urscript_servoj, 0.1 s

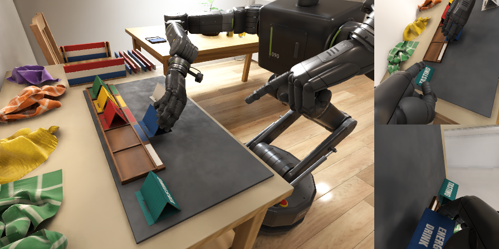R joints 99 30 -91 102 49 -40 -16, 617 11 806, 72 -2 -69, 2 100 -1, 87, tips 15 -4 125, 21 101 126, 4 96 126, -12 94 122, -28 95 107. L joints 85 71 -37 109 98 -94 -3, 463 330 949, -6 6 -100, -76 64 9, 0, tips 26 -83 87, 27 -144 97, 5 -40 64, -10 -38 58, -21 -38 54. Torso joints 135. Base. Camera 812 517 1162, -40 -71 -58, -88 48 2
servoj([1.7253, 0.5270, -1.5953, 1.7767, 0.8592, -0.6955, -0.2747]) # right
rq_move(24) # right
set_thumb([0.015, -0.004, 0.125]) # right
set_index([0.021, 0.101, 0.126]) # right
set_middle([0.004, 0.096, 0.126]) # right
set_ring([-0.012, 0.094, 0.122]) # right
set_little([-0.028, 0.095, 0.107]) # right
servoj([1.4869, 1.2326, -0.6379, 1.8991, 1.7024, -1.6346, -0.0449]) # left
rq_move(255) # left
set_thumb([0.026, -0.083, 0.087]) # left
set_index([0.027, -0.144, 0.097]) # left
set_middle([0.005, -0.040, 0.064]) # left
set_ring([-0.010, -0.038, 0.058]) # left
set_little([-0.021, -0.038, 0.054]) # left
set_torso([0.135])
set_base([0.000, 0.000, 0.0000])

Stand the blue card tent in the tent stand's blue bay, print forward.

servoj([1.7669, 0.4959, -1.6464, 1.5766, 1.0580, -0.5709, -0.4761]) # right
rq_move(63) # right
set_thumb([0.015, -0.002, 0.125]) # right
set_index([0.021, 0.099, 0.126]) # right
servoj([1.4821, 1.2340, -0.6397, 1.8977, 1.7012, -1.6307, -0.0483]) # left
set_thumb([0.027, -0.083, 0.087]) # left
set_ring([-0.010, -0.037, 0.059]) # left
set_torso([0.136])
set_base([0.000, 0.000, -0.0003])
